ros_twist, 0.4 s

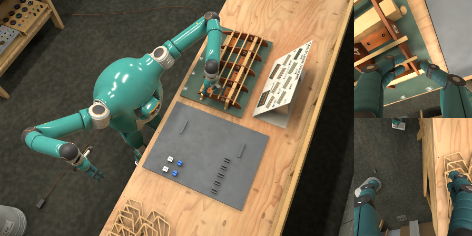R 225 -455 236, 4 3 -100, 98 18 5, 126, tips 0 -75 146, 12 74 147, -12 74 147. L 331 302 110, 1 2 -100, -20 -98 -2, 28, tips 0 23 145, 12 -22 147, -12 -22 147. Base. Camera 911 -470 1681, -35 30 -89, 73 68 -6

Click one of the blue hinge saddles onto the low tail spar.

right_twist: {linear: {x: 0.000, y: 0.000, z: 0.000}, angular: {x: 0.00, y: 0.00, z: 0.00}}
right_gripper: {position: 0.126}
right_thumb: {thumb_x: 0.000, thumb_y: 0.000, thumb_z: 0.000}
right_index: {index_x: 0.000, index_y: 0.000, index_z: 0.000}
right_middle: {middle_x: 0.000, middle_y: 0.000, middle_z: 0.000}
left_twist: {linear: {x: 0.044, y: -0.139, z: -0.001}, angular: {x: 0.00, y: 0.00, z: 0.72}}
left_gripper: {position: 0.028}
left_thumb: {thumb_x: 0.000, thumb_y: 0.000, thumb_z: 0.000}
left_index: {index_x: 0.000, index_y: 0.000, index_z: 0.000}
left_middle: {middle_x: 0.000, middle_y: 0.000, middle_z: 0.000}
cmd_vel: {linear: {x: 0.000, y: 0.000}, angular: {z: 0.000}}
